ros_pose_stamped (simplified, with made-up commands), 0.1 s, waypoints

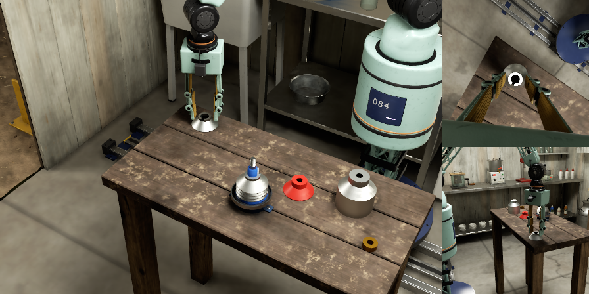R 566 -448 49, 0 1 -100, -44 90 1, 59. Camera 1777 396 1124, -65 -42 -64, -54 84 0
pose: {position: {x: 0.5660, y: -0.4476, z: 0.0490}, orientation: {x: 0.225, y: -0.974, z: -0.003, w: 0.001}}
gripper: {position: 0.0589}

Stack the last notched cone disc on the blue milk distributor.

pose: {position: {x: 0.5662, y: -0.4469, z: 0.0470}, orientation: {x: 0.231, y: -0.973, z: 0.000, w: -0.001}}
